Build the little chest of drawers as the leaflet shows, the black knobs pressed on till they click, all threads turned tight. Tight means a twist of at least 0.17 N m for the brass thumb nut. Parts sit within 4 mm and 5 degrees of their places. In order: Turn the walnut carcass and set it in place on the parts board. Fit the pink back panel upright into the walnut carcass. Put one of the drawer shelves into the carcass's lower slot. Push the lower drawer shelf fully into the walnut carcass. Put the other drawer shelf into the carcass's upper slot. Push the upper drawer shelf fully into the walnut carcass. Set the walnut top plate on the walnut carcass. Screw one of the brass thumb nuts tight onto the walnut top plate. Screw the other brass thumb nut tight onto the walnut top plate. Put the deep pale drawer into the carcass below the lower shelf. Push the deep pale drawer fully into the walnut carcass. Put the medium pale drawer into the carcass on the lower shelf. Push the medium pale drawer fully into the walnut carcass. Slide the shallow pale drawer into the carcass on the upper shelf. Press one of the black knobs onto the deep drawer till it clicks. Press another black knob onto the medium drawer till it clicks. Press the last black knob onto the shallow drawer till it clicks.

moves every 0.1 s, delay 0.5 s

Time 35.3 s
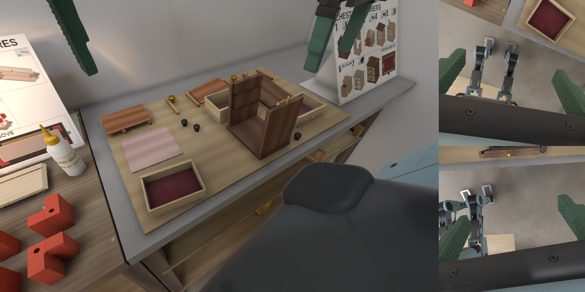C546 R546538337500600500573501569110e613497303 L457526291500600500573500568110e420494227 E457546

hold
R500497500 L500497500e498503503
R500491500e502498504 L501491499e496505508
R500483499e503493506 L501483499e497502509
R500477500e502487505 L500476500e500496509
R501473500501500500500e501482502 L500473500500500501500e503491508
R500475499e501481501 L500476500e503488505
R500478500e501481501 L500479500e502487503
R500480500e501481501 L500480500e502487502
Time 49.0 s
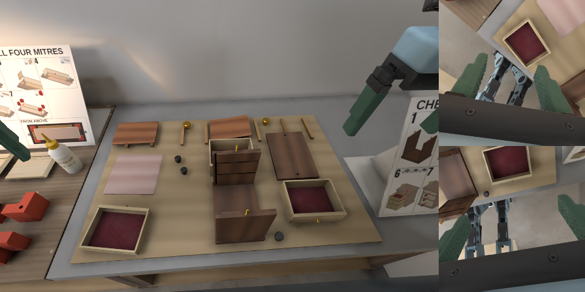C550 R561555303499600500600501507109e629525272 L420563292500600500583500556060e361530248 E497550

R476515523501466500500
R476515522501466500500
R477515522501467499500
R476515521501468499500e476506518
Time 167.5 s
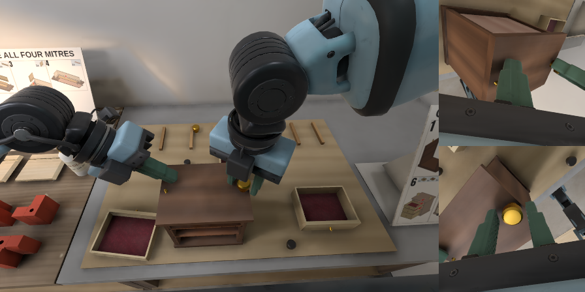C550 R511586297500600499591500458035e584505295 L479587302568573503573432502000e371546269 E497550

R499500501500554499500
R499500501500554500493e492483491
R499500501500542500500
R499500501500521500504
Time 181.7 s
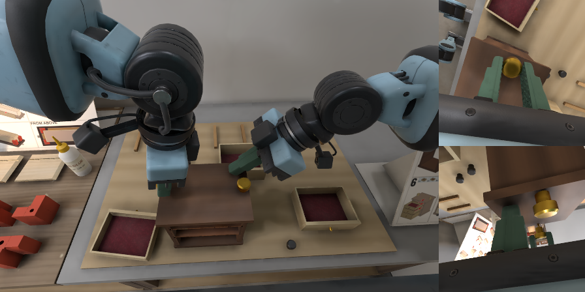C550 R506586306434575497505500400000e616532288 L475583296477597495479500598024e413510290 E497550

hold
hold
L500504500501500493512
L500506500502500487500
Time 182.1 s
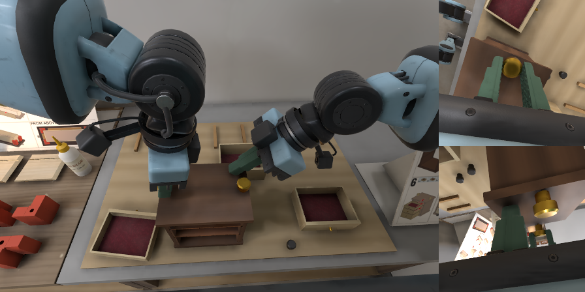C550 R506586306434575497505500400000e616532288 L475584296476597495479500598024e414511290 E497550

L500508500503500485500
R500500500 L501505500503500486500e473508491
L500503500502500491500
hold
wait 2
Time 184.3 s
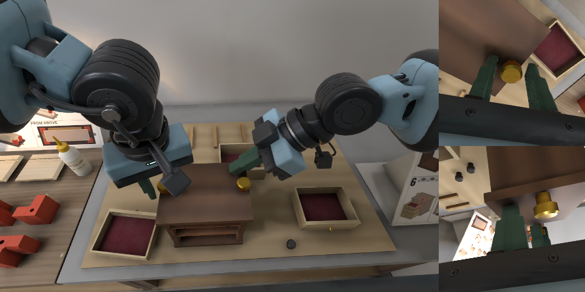C550 R506586306432573496506500400000e617533288 L475587296500600499413499450036e405504283 E497550

L500500500500556500500
L500500501500559500500
L500500501499560500500
L500500501499560500500e494514505
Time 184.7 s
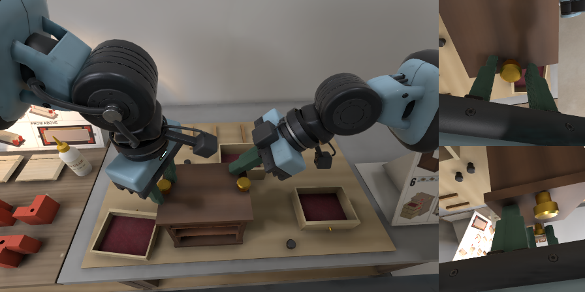C550 R506587306432573496506500400000e617533288 L475587296500600499469499405034e408498281 E497550

L500500501500559500500
L500500501500560500500
L500500501500560500500e495512504
L500500501500559500500
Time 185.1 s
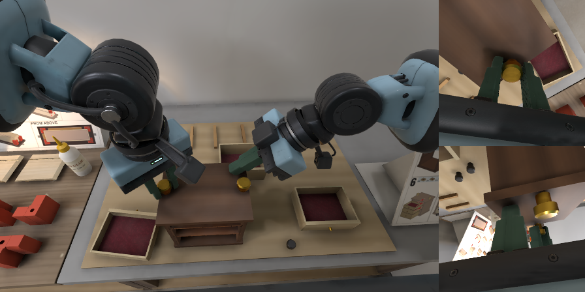C550 R506586306432573496506500400000e617533288 L475587296500600500416500446024e405503283 E497550

L500500501499559500500
L500500501499559500500e496513504
L500500501500559500500
L500500500500559500500e498511503
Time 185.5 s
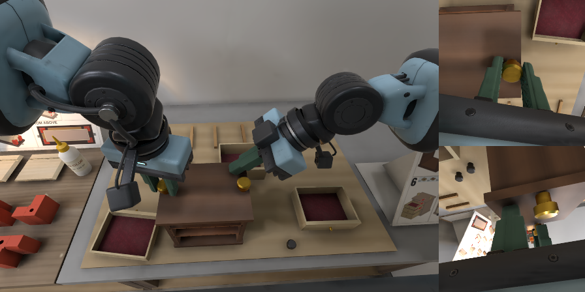C550 R506586306432573496506500400000e617533287 L475587296500600500406500534024e402510285 E497550

L500500500499559500500
L500500500499559500500e499508502
L500500500499559500500
L500500500499560500500
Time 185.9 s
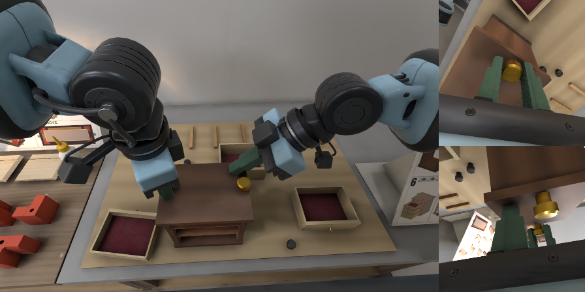C550 R506586306432573496506500400000e617533287 L475587296499600500467500594024e401515287 E497550

L500500500499560500500e498509502
L500500500499559500500
L500500500499559500500
L500500500499559500500e499508502
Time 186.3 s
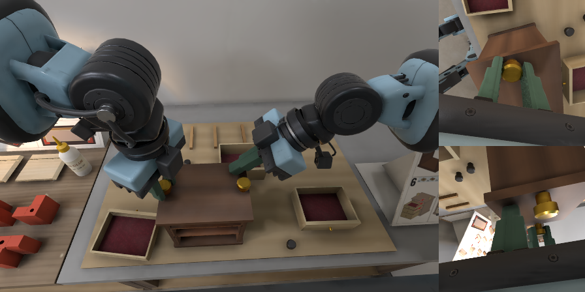C550 R506586306432573496506500400000e617533287 L475587296500600500553500585024e400520288 E497550

L500500500499559500500
L500500500500560500500e501508502
Re498500502 L499500500500560500500
L499500500499555500500
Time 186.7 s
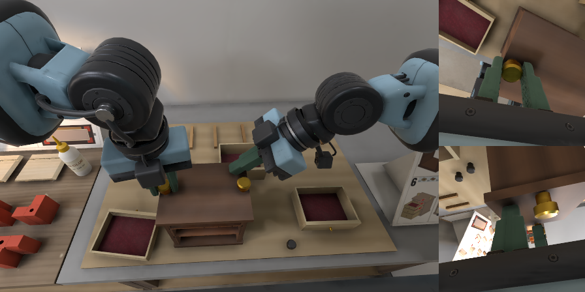C550 R506586306432573496506500400000e617533287 L475587296500600500599500511024e399524289 E497550

L500500500499534501500
L500500500500512501500
L500500501500502500500
hold
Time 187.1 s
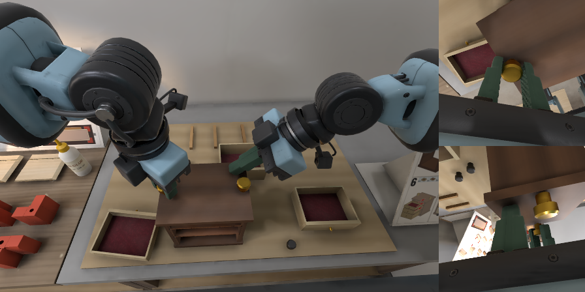C550 R506586306432573496506500400000e617533287 L475586296500600500571500429024e398528290 E497550

L500500500500496500511
L500500500500475500500
L500501501500453500500e499491498
L500501502500443500500
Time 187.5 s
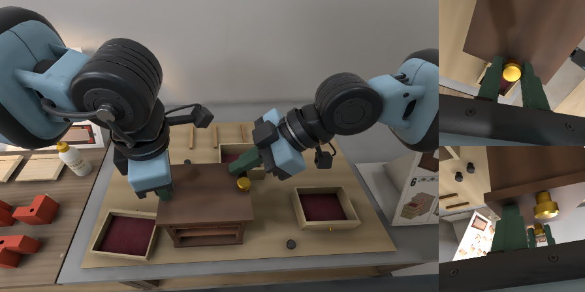C550 R506586306432573496506500400000e617533287 L475587296499600500525500403024e399530290 E497550

L500500501500441500500
L500501501500441500500e500493499
L500500501500441500500
L501500501500441500500e502490498
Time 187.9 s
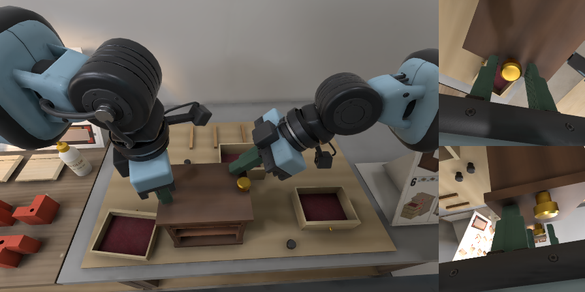C550 R506586306432573496506500400000e617533288 L475587296500600500540500408035e398530290 E497550

L500500501500441500500
L500500501500441500500e501489497
L500500502501442500500
L501501502501441500500
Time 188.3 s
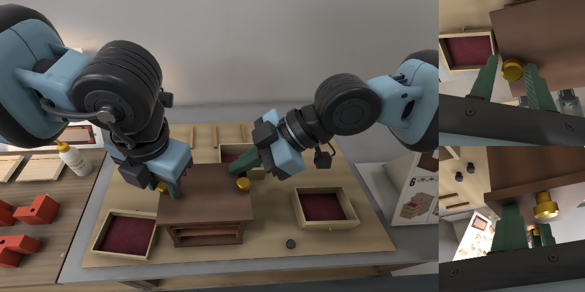C550 R506587306432573496506500400000e617533288 L475587296499600500596501472035e399526290 E497550

L500501501500441500500e501490497
L500500501500441500500
L500500501500441500500
L500500501501442500500e502487496
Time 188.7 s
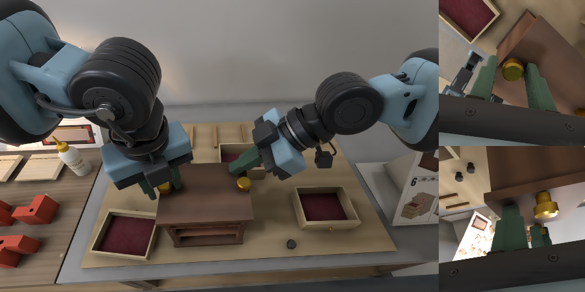C550 R506586306432573496506500400000e617533287 L475587295499600499582501557035e399522289 E497550

L500500501501442500500
L500500501500441500500e503487496
L500501501500441500500
L501500501500441500500e504485495
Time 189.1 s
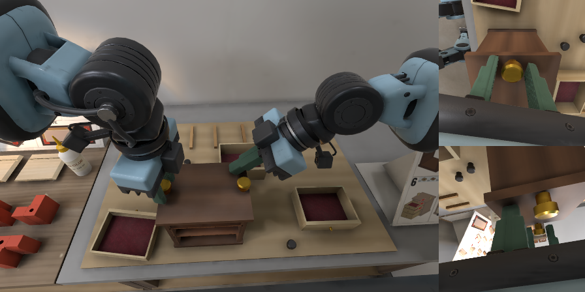C550 R506586306432573496506500400000e617533287 L475587296499600499508501600035e400517288 E497550

L500501501500442500500
L500500502501441500500
L500500501500441500500e506485494
L500500501500441500500
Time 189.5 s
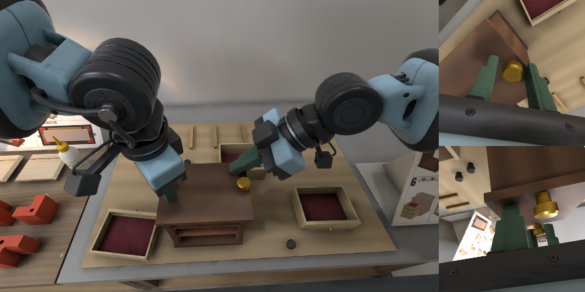C550 R506586306432573496506501400000e617533288 L475587296499600500427500569035e401512286 E497550

L500500501500442500500
L500501501500442500500
L500501501500449500486e509484493
L501500501500490500500
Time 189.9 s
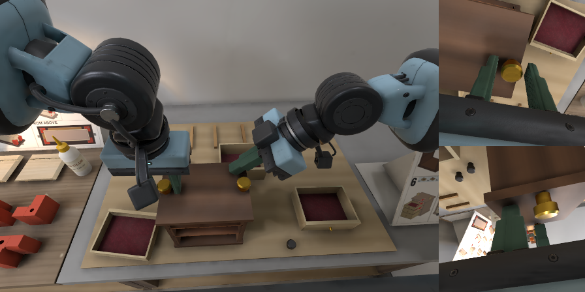C550 R506586306432573496506500400000e617533288 L475587296499600500401499487035e403507284 E497550

L501500501500535500500
L500500501499556500500
L500500501499560500500
L500501501500560500500e493515506
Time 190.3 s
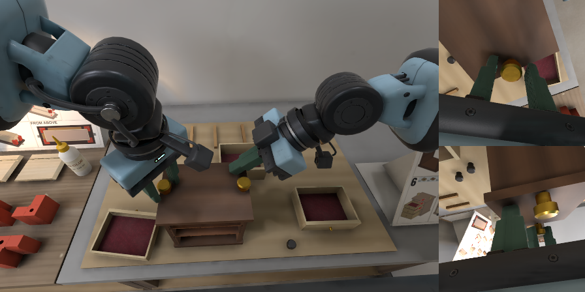C550 R506586306432573496506501400000e617533287 L475587296500600499447499415035e406500281 E497550

L500501501500560500500
L500501501499560500500
L500500501499559500500e495513504
L500500501499559500500
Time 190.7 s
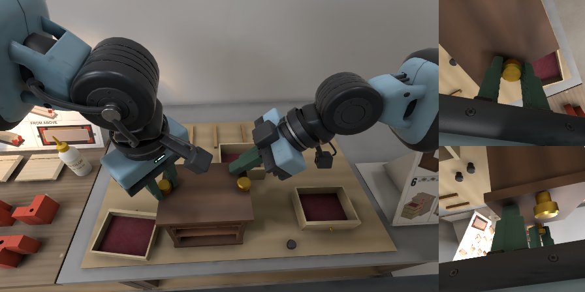C550 R506586306432573496506500400000e617533287 L475587296499600500426499432024e406502282 E497550

L500500501500560500500
L500500501500559500500e496510503
L500500501499559500500
L500500501499559500500
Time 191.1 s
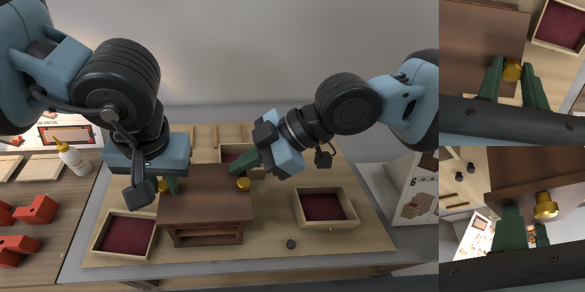C550 R506586306432573496506500400000e617533288 L475587296499600500401499516024e403509285 E497550

L500500501499559500500e497511503
L500500500499560500500
L500500500499560500500e498508502
L500500500499559500500
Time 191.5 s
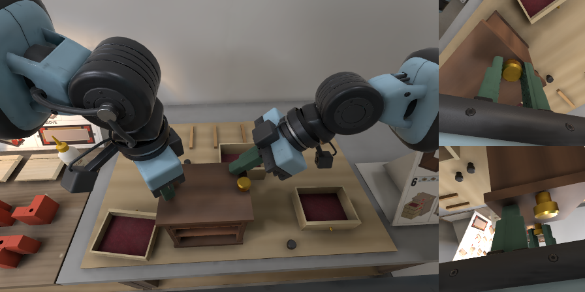C550 R506586306432573496506500400000e617533287 L475587296499600500451500587024e401514287 E497550

L500500500499559500500
L500500500499559500500e497510502
L500500500499559500500
L500500500499559500500e500508502
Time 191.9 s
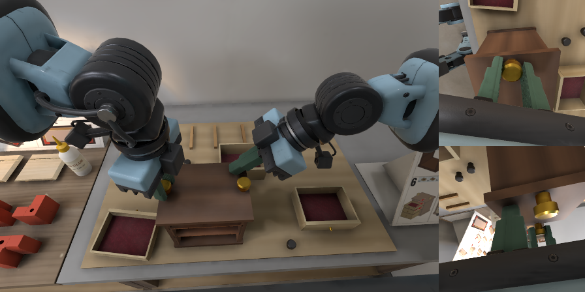C550 R506586306432573496506500400000e617533287 L475587296499600500537500593024e400520288 E497550

L500500500499559500500
L500500500500559500500e500506502
L500500500500559500500
L499500500499560500500
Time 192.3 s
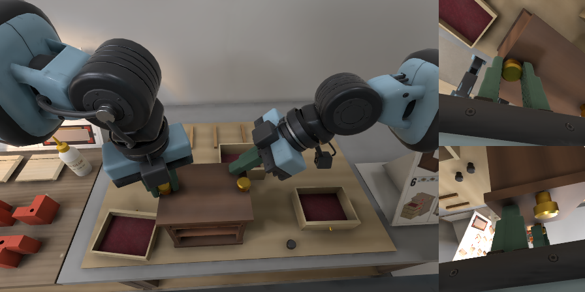C550 R506586306432573496506500400000e617533287 L475587296500600500596500529024e399524289 E497550

L499500500499556501500e499505501
L499500500500534501500
L500500501500512500500
hold
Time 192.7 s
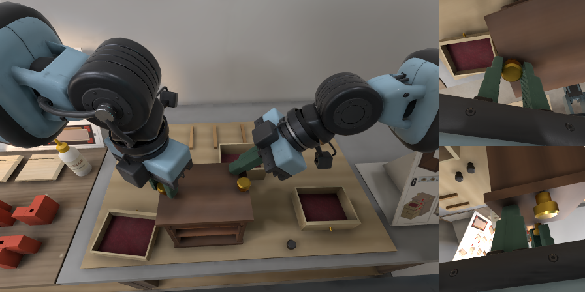C550 R506586306432573496506500400000e617533287 L475587296500600500583500443024e398527290 E497550

hold
L499500500500475500511
L499500500500450500500
L500500501500441500500e502492499
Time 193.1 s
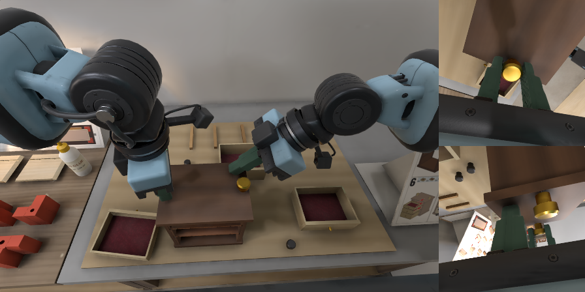C550 R506587306432573496506500400000e616533288 L475587296500600500523500403024e398531290 E497550

L501501501500441500500
L501500501500441500500e501491499
L500500501500441500500e502490498
L500501502500441500500
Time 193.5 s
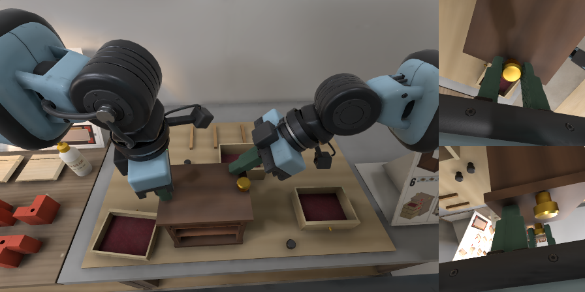C550 R506587306432573496506500400000e617533288 L475587296500600500525500403024e398530290 E497550

L500501501500440500500e501491498
L500500501500440500500
L500500501500441500500e502488497
L500500501500441500500
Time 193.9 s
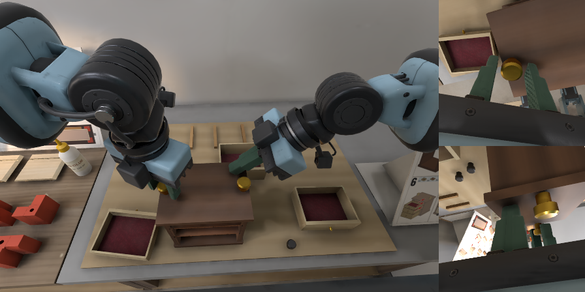C550 R506586306432573496506500400000e617533287 L475587295499600500595500468035e399527290 E497550

L500500501501441500500
L500500501501441500500e502489497
L500501501500441500500
L501500501500441499500e502488496
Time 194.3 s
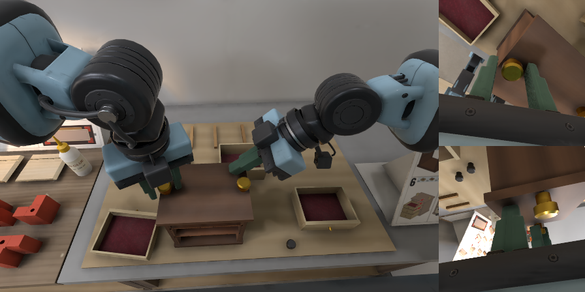C550 R506587306432573497506501400000e617533288 L475587296499600500584501555035e399523289 E497550

L501501501500441500500
L500500501500441500500e504487496
L500500502501440500500
L500500501501440500500
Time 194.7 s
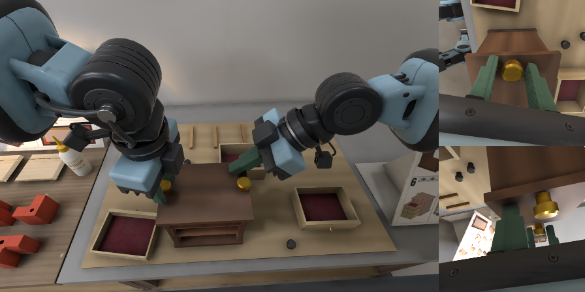C550 R506586306432573496506501400000e617533288 L475587296499600500510500599035e400518288 E497550

L500501501500441500500e505486495
L500500501500441500500
L500500501500441500500
L500500501500441500500e506484494
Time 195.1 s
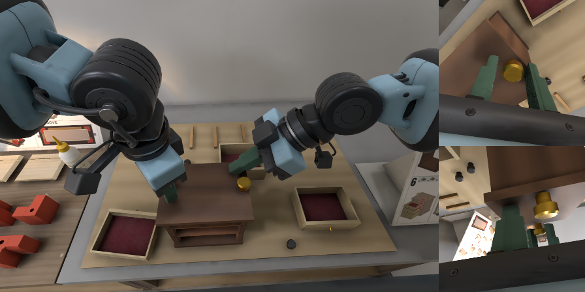C550 R506586306432573497506501400000e617533287 L475587296500600499429500570035e401513286 E497550

L500501501500441500500
L501500501500441500500
L500500501500449500486e509486494
L500500501500491500500
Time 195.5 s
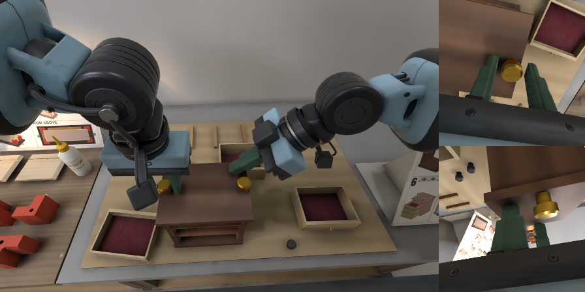C550 R506586306432573497506501400000e617533287 L475587296500600500401500488035e403507284 E497550

L500501501500535500500
L500501501499556500500
L500501501499560500500e492515506
L500501501499560500497
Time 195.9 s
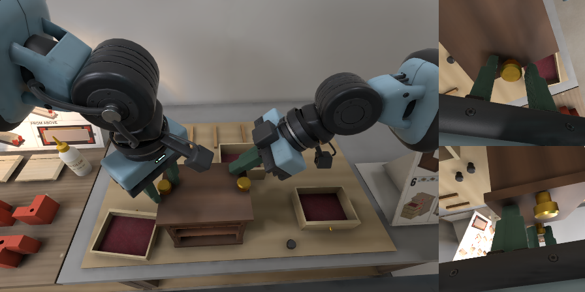C550 R506586306432573497506501400000e617533288 L475587296500600500448499415035e406501282 E497550

L500501501500560500500
L500501501500559500500
L500501500499560500500e494512504
L500501501499560500500
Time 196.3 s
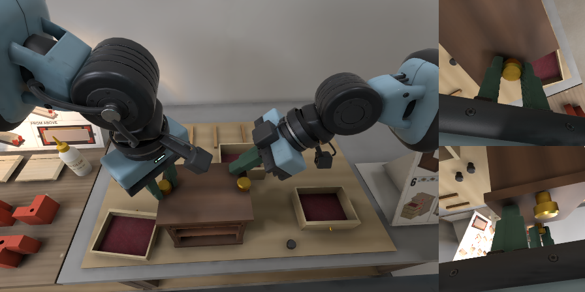C550 R506586306432573496506500400000e617533287 L475587296499600500426499432024e405503283 E497550

L500501501499559500500
L500501501499559500500e496513504
L500501501500559500500
L500501501500559500500e497511503
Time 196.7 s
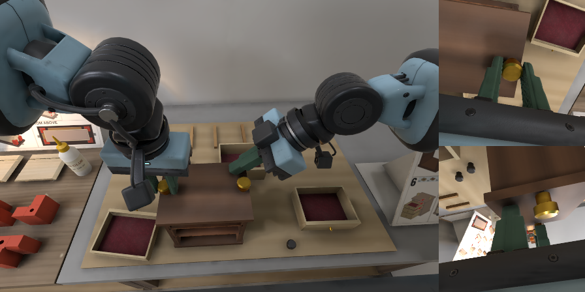C550 R506586306432573496506501400000e617533287 L475587296499600500401499516024e402509285 E497550

L500501501499559500500
L500501500499560500500e496509502
L500501500499559500500
L500501501499559500500
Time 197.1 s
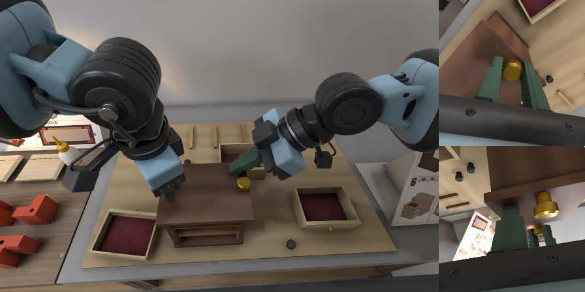C550 R506586306432573496506501400000e617533287 L475587296499600500451500587024e401515287 E497550

L500501501499560500500e497509502
L500501501499559500500
L500501501499559500500
L500501501499560500500e499510503
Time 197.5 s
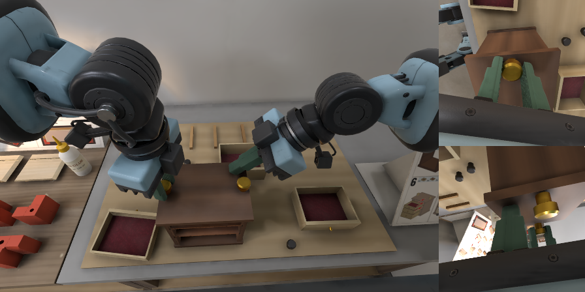C550 R506586306432573496506500400000e617533287 L475587296500600500537500593024e400519288 E497550

L500501501500560500500
L500501501500559500500e498506501
L500501501500559500500
L500501500499559500500
